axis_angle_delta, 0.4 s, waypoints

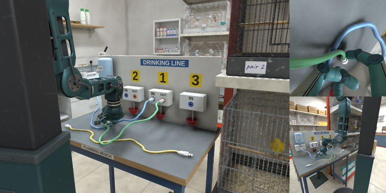R 437 -4 870, 57 38 -73, 61 41 68, 38, tips 0 30 107, 23 13 150, -23 13 150. Base. Camera -443 -371 1236, 95 21 -24, 21 -98 -2

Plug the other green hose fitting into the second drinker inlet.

position: 0.0 0.0 3.0; index: -0.1 0.0 0.0; middle: 0.0 0.0 0.0
base: 0.0 0.0 0.0
